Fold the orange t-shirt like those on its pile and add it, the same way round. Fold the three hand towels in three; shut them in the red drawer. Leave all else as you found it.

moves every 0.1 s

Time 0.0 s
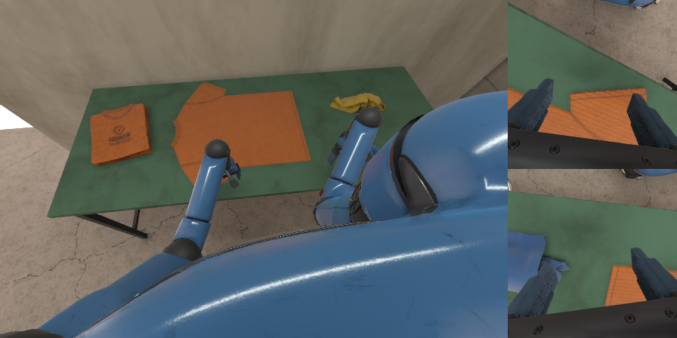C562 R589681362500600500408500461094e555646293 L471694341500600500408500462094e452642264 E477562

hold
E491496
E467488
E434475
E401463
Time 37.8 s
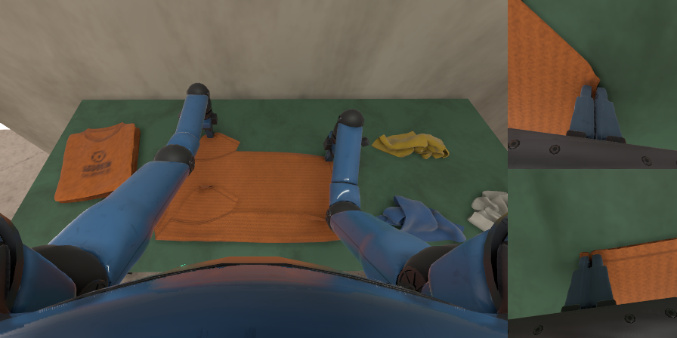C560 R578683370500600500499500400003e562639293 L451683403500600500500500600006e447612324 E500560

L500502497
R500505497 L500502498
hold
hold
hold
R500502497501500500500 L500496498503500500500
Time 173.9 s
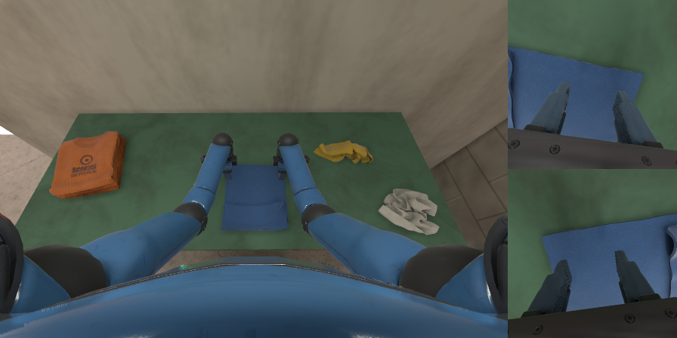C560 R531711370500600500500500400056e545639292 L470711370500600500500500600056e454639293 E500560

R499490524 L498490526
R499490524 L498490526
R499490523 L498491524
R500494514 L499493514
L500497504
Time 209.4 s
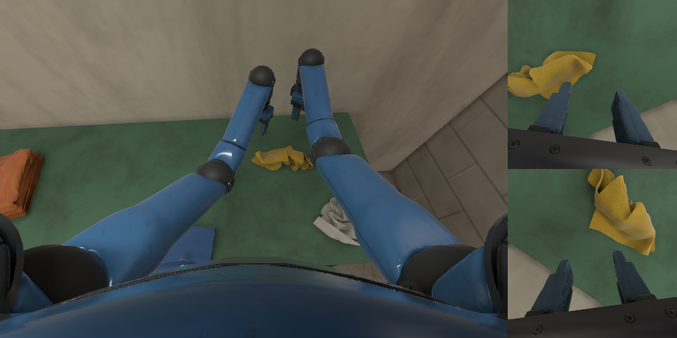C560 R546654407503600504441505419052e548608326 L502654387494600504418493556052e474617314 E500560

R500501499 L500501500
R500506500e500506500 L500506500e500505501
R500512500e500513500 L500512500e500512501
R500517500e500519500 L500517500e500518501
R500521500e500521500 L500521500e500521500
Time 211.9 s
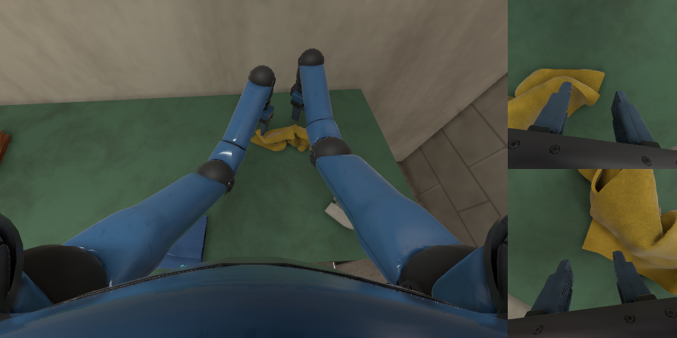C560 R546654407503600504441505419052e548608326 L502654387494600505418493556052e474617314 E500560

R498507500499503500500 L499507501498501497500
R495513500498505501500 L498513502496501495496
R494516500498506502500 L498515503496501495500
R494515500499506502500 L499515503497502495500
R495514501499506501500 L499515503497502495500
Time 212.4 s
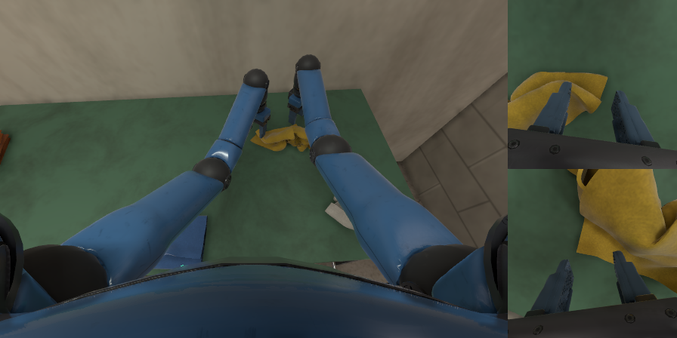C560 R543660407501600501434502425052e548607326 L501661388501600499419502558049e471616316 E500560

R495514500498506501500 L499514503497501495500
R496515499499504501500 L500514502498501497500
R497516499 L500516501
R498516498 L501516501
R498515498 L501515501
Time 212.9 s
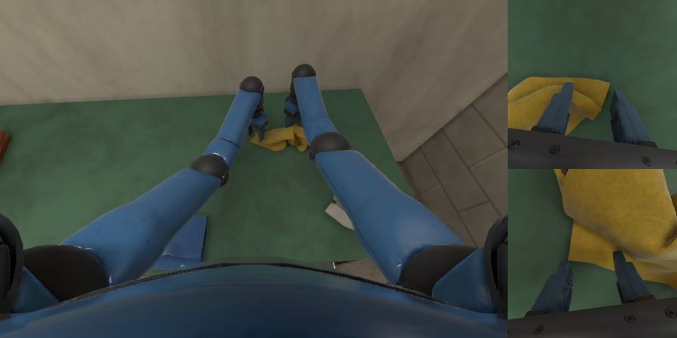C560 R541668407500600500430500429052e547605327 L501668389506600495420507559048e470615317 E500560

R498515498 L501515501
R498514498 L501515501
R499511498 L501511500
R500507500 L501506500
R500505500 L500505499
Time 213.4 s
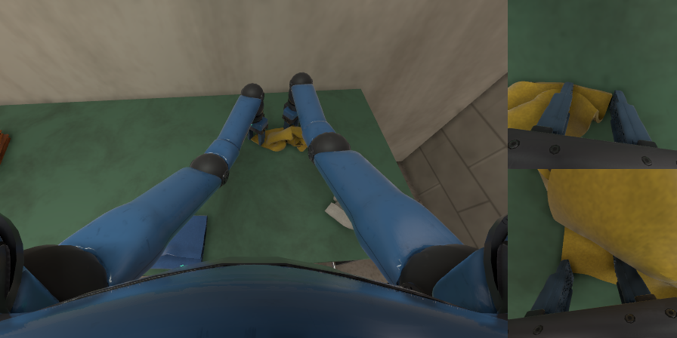C560 R541675406500600500430500429052e547605327 L502675390506600496420507559048e470614318 E500560

R500504500 L500506500
L500506500
R500504500500500500490 L500505499499500500490
R500504500500500500490
R500503500500500500490 L501505499500500501490
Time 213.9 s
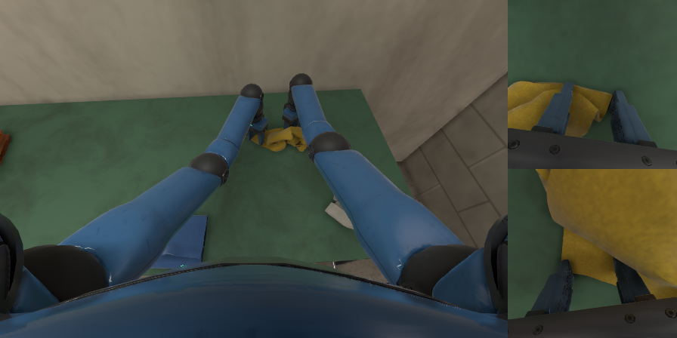C560 R541676407500600500430500429045e547605328 L502676390507600495420508559048e470614318 E500560

R501503500499500500490 L502505498
R501503500499500500490 L503505497
R501503500500500500490 L501505498500500501490
R501503500500500500490 L501505498499500501490
R500503500500500500490 L500505499499500501490
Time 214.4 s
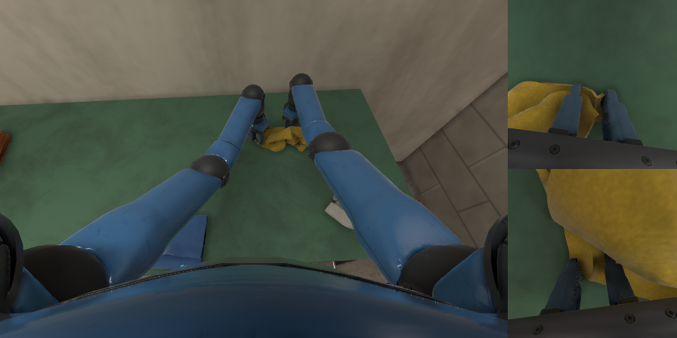C560 R541676407500600500430500429031e547605328 L503675389507600496420508559028e470615318 E500560

R500503500499500500490 L500505499500500501490
R500503500499500500490 L500505499500499502490
R500503500500500500490 L500506498499499502490
R501503500500500500493 L500506498
R501503500500500500494 L501505498500500501494
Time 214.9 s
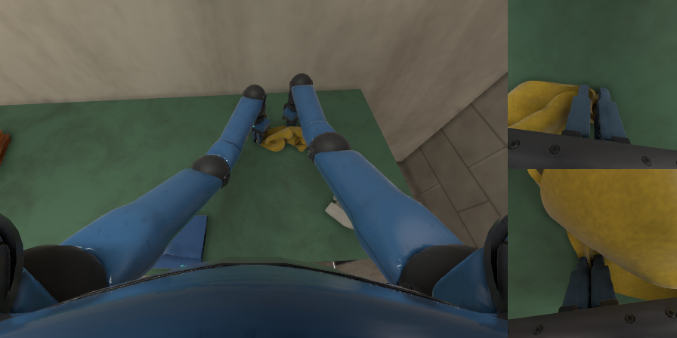C560 R541676407500600500430500429006e547605328 L504675389507600496420508559012e471615317 E500560

L501505498500500501494
L501505497499500501495
L501506497499500501495
R500503501499500499490 L501506498499500501495
hold
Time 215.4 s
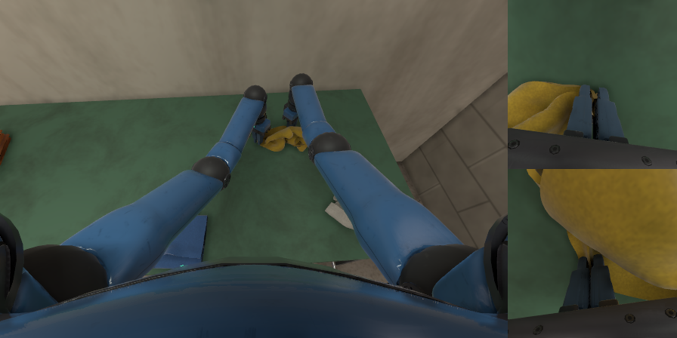C560 R541676407500600500430500429006e547605328 L505675389506600497419507559010e471616317 E500560

R501503500500500500500
hold
hold
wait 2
R501502500 L501504498
R501498500e500495500 L501500498e500496500
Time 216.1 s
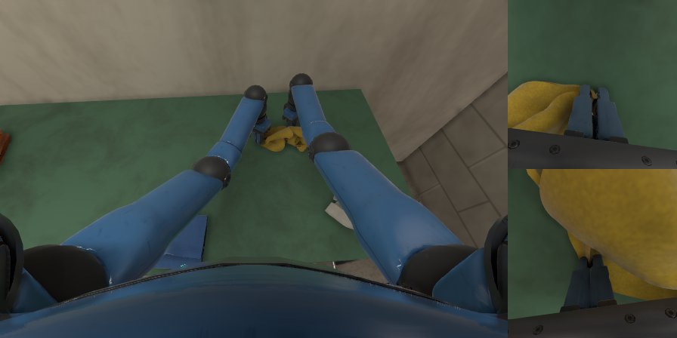C560 R541676407500600500430500429004e547605328 L505675389506600497419507559009e471615317 E500560

R501492500e500489501 L500495498e500490500
R500485500e500483501 L500488498e500484500
R500480500e500480500 L500481499e500480500
R500475499e500480500 L500475499e500479501
R500473499e500481499 L500472499e500479500
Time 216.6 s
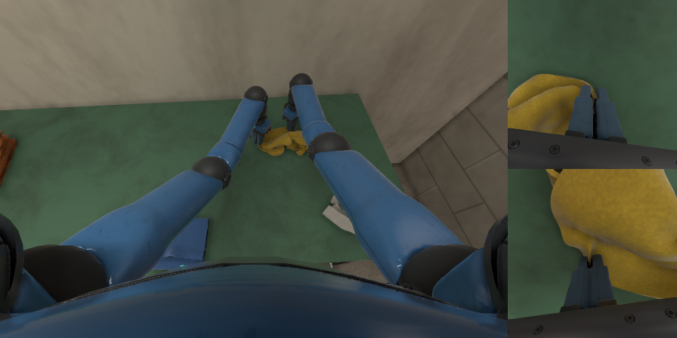C560 R541676406500600500430500429004e546604327 L505676388506600495420507559008e471614316 E500560

R500476500e500480499 L500476500e500479500
R500480500e500479500 L500480500e500479501
R500480500e500479500 L500480500e500479500
R500479499e500479500 L500479500e500479500
R500478499e500479500 L500478499e500479500
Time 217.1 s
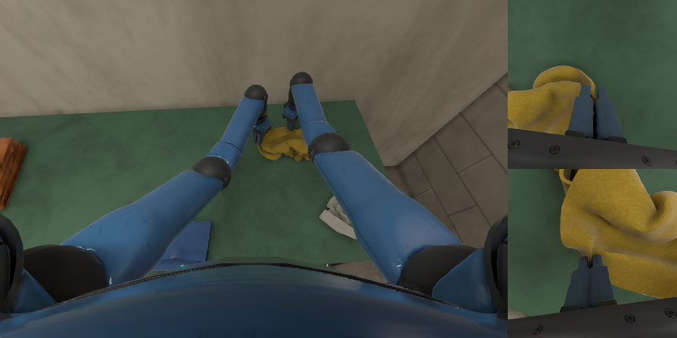C560 R541675406500600500430500429004e546605327 L505675388506600495420507559008e471614316 E500560

R500478499e500479500 L500478499e500479500
R500478500e500479500 L500478500e500479501
R500480500e500479500 L500480500e500479501
R500480500e500479500 L500480500e500479500
R500480500e500479500 L500480500e500479500
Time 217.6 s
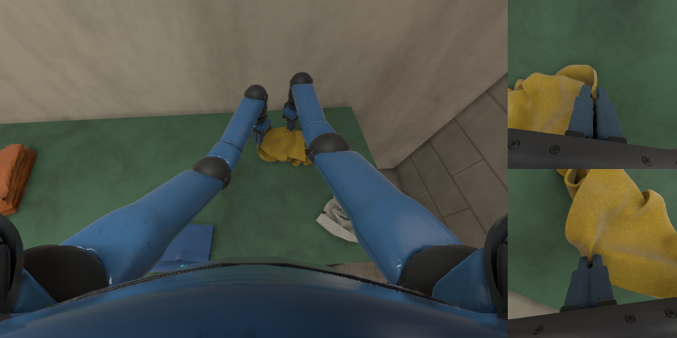C560 R541675406500600500430500429004e547606327 L505675388506600496420507559008e471615316 E500560

R500479499e500480500 L500479500e500480500
R500479499e500480500 L500479499e500480500
R500479499e500479500 L500479499e500479500
R500478500e500478500 L500478499e500479500
R500478500e500478500 L500478500e500479500
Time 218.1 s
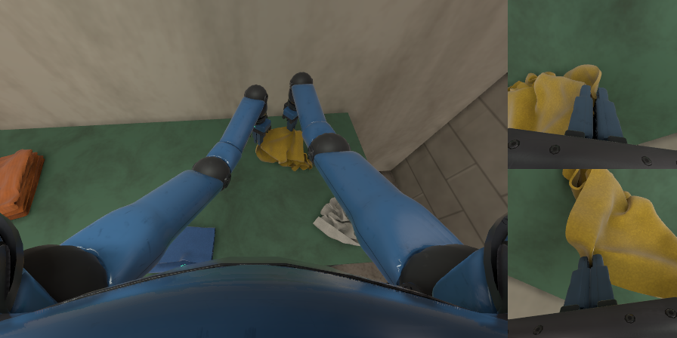C560 R541675406500600500430500429004e547606327 L505675388506600496420507559008e471616316 E500560

R500480500e500478501 L500480500e500479501
R500484500e500478501 L500484500e500479501
R500489500e500481501 L499489500e500483500
R500494500e500490500 L499494500e499491500
hold
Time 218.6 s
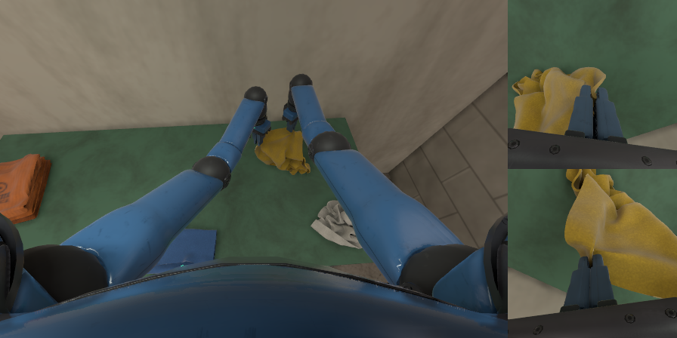C560 R541677406500600500430500429004e547605328 L505677388506600496420507559008e471615316 E500560

hold
R500499500
hold
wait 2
L500499499
hold
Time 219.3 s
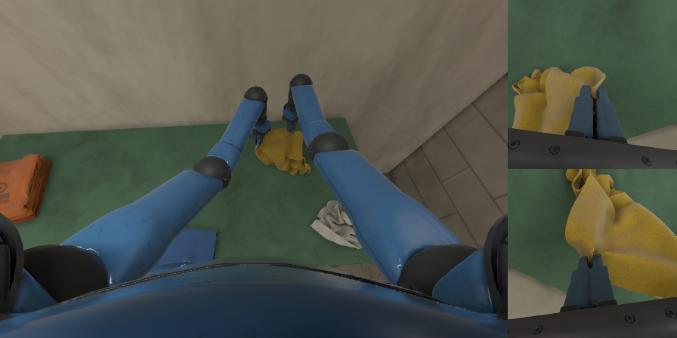C560 R541677406500600500430500429004e546605327 L505677388506600496420507559008e471616316 E500560

R500499499501499500500 L500499499500501500500
R502496494503496498500 L499496497503505502500
R504494489506493497500 L497493493507509504500
R504492485508491496500 L496492491508511505500
R505490483508489495500 L496491490509512506500
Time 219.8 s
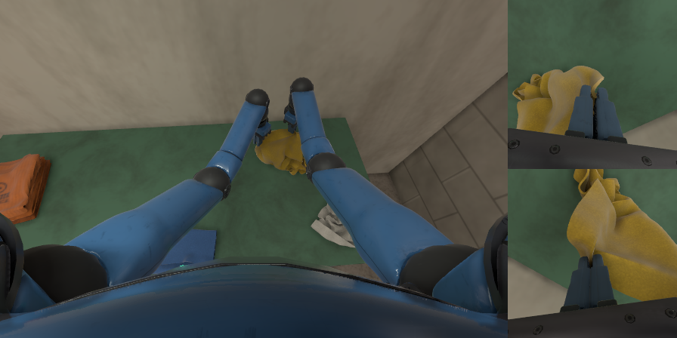C560 R542675402503600508437508423004e547619317 L504674385501600503427499568008e471622310 E500560

R505490482509489495500 L496491490510513507500
R506491483509489495500 L494491490509514507500
R507491484509489494500 L493491490509513508500
R508491485509489494500 L493491491509513508500
R509491484509489494500 L493492490509513508500
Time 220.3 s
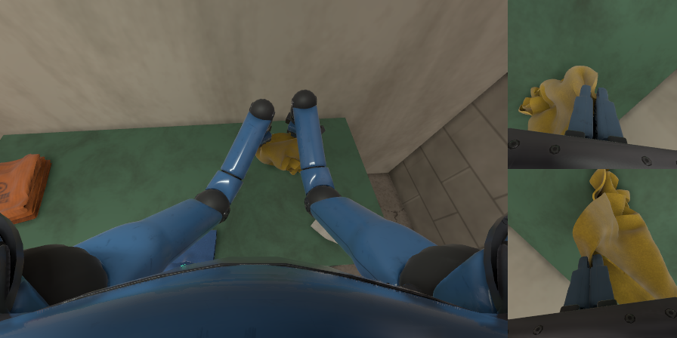C560 R543669393507596525455526414004e547634301 L502669380494597523448478582008e470632298 E500560

R509491484509489494500 L492492490510512508500
R509491484509489493500 L491491490510512508500
R511490484510489493500 L491491490509512508500
R512490484510490493500 L490492491509512508500
R512491485510490492500 L489492491510512509500
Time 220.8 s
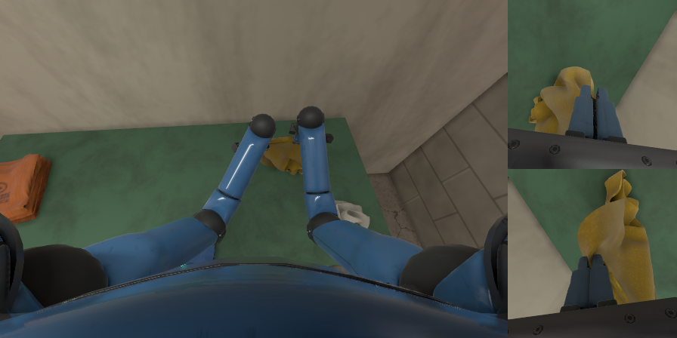C560 R545664384506590543476543413004e549643285 L501664376492590542473457586008e467640287 E500560

R512494490507493493500 L489494493507508507500
R509498496 L492498497503503504500
R505500500501500498500
hold
hold
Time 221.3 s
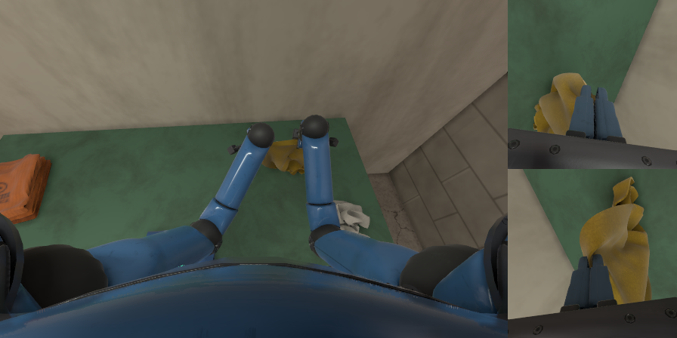C560 R547662380507587549485549414004e550645280 L499663374491587549483450585007e465642282 E500560

hold
hold
hold
R504500501
hold
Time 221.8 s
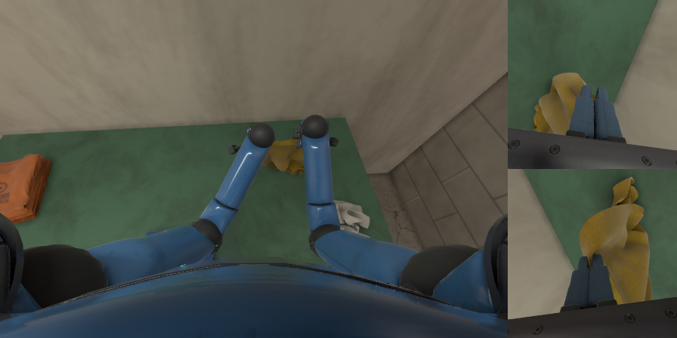C560 R547662381507587549485549414004e549645280 L499663374491587549483450585007e465642282 E500560

hold
hold
hold
hold
hold
hold
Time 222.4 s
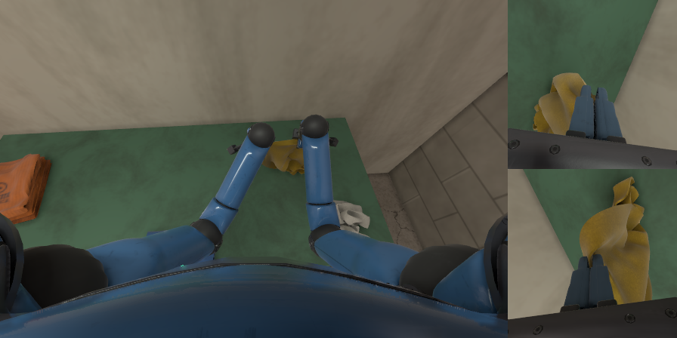C560 R547662381507587549485549414004e549645280 L499663374491587549483450585007e465642282 E500560

R504497500502500498500 L499496500501500501500
R503493499503499498500 L501492500503501501500
R501490498504498498500 L502488499504501501500
R500487497504498498500 L501486499504502501500
R499484497506499498500 L500484499505502500500
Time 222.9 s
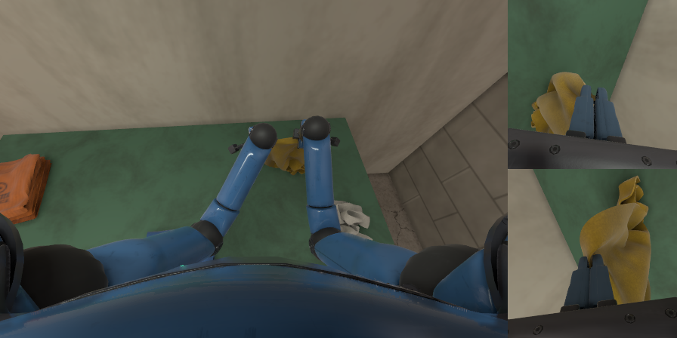C560 R546659380507585553487553416004e549646278 L500659373490584553485446583007e466642281 E500560

R497483497508499498500 L498482499507501501500
R496481497508499498500 L497480499508501501500
R496478497509499498500 L497478499509502501500
R496476497509499499500 L497476499509502501500
R495474497509499499500 L496474498508501501500
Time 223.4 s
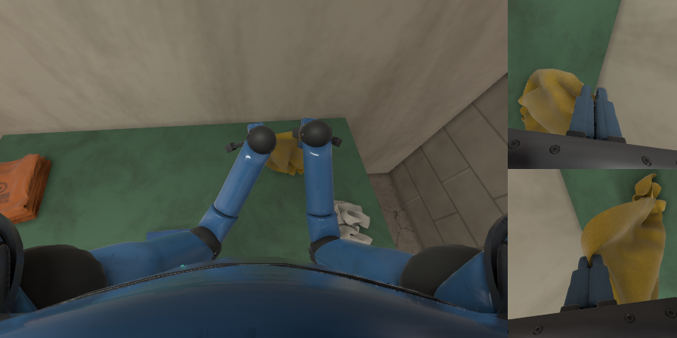C560 R544647377507575565490566425004e549647273 L499647373492575565489434574006e465644278 E500560

R494471497509499499500 L495472498508501501500
R494469497508499498500 L494470498509502501500
R493467497508499498500 L493467498509502501500
R492465497509499499500 L491465498508501501500
R492463496509499499500 L490463497508501501500
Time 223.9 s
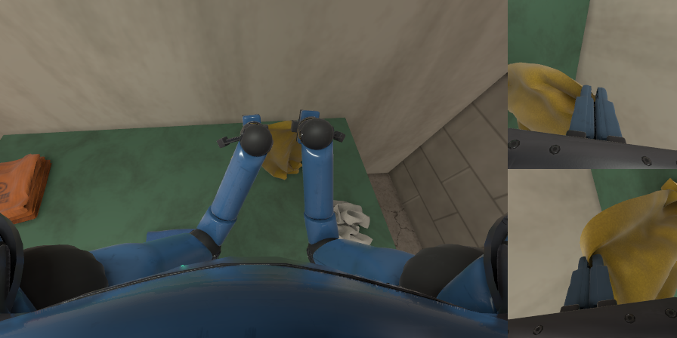C560 R540630376507564577493577436004e547647273 L496630372492564577493423563006e464644277 E500560

R492462496508499499500 L490461497508502501500
R491459496508499499500 L488459497508502501500
R491457496509499499500 L486457497509501501500
R490455496509499499500 L485454497509501501500
R491456496508500499500 L485456497508501501500
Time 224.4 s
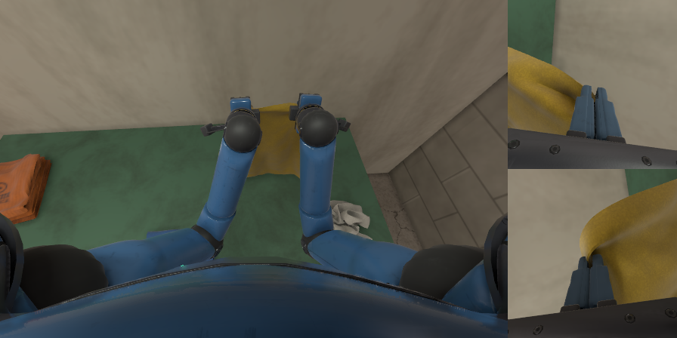C560 R535607373506551586496586449004e543644281 L489607370494551586496414551004e466642281 E500560

R495472498505500499500 L490473498505501501500
hold
L500499500
L500499500500499500490
R502500500 L500500500
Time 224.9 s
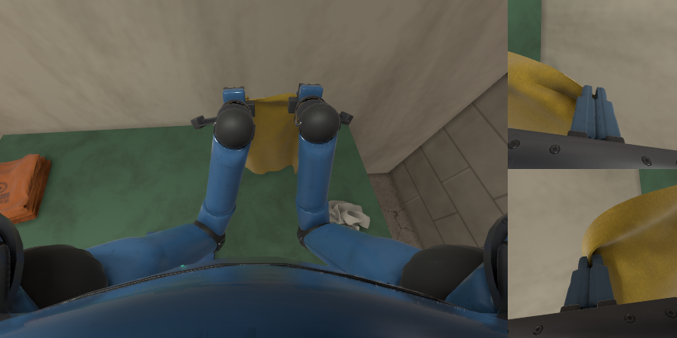C560 R533600372506547588496588453004e541643284 L487600369494547588497412547005e467641283 E500560

L500501500500500500500
hold
hold
L499500499
hold
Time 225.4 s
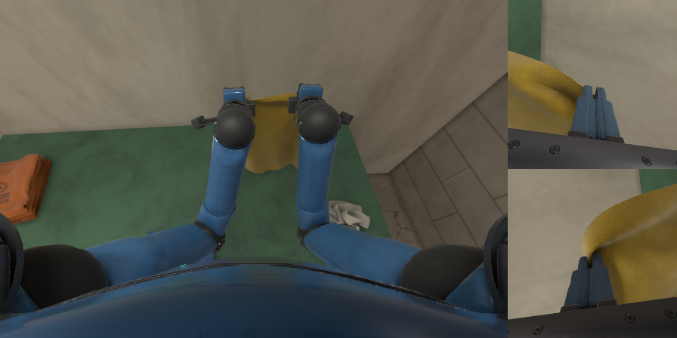C560 R533600372506547588496588453004e541643284 L487600369495547588497412547004e467641283 E500560

hold
hold
hold
hold
hold
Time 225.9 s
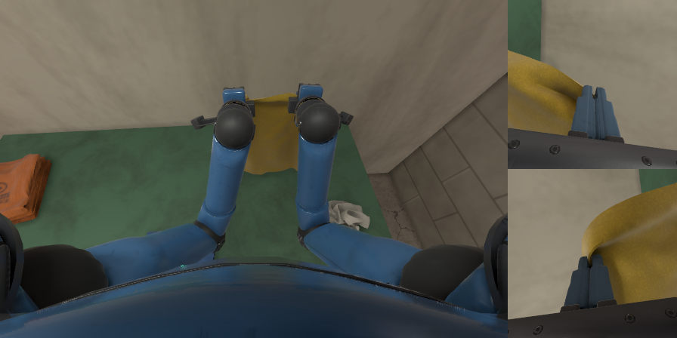C560 R533600372506547588496588453004e541643284 L487600369495547588497412547004e467641283 E500560

hold
hold
hold
hold
hold
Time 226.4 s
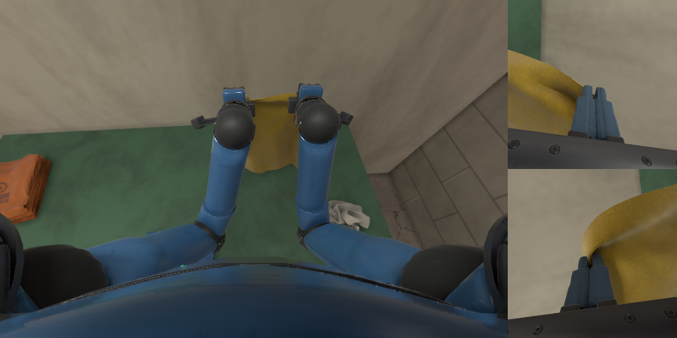C560 R533600372506547588496588453004e541643284 L487600369495547588497412547004e467641283 E500560

hold
hold
hold
hold
hold
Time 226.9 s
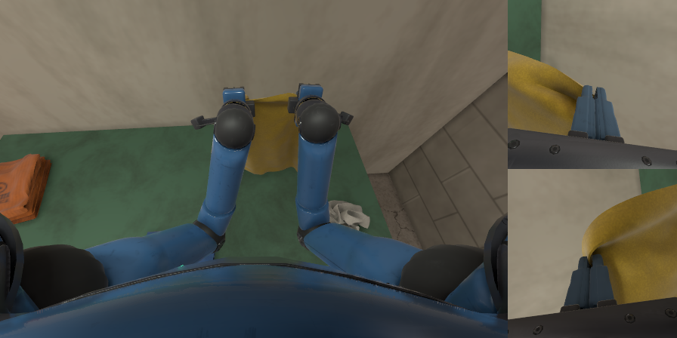C560 R533600372506547588496588453004e541643284 L487600369495547588497412547004e467641283 E500560

hold
hold
hold
hold
hold
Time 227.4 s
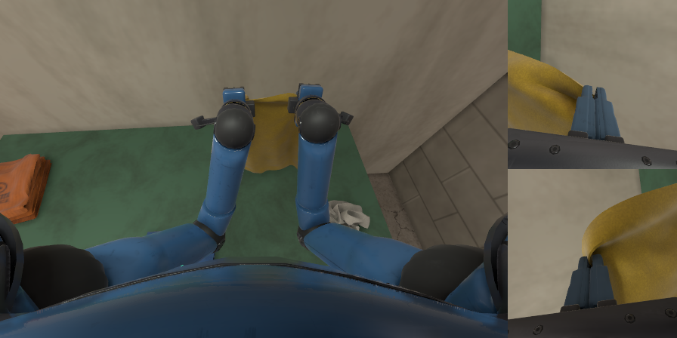C560 R533600372506547588496588453004e541643284 L487600369495547588497412547004e467641283 E500560

hold
hold
hold
hold
hold
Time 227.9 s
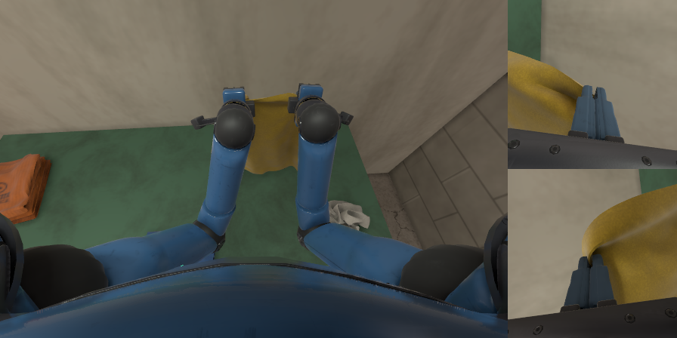C560 R533600372506547588496588453004e541643284 L487600369495547588497412547004e467641283 E500560

hold
hold
hold
hold
hold
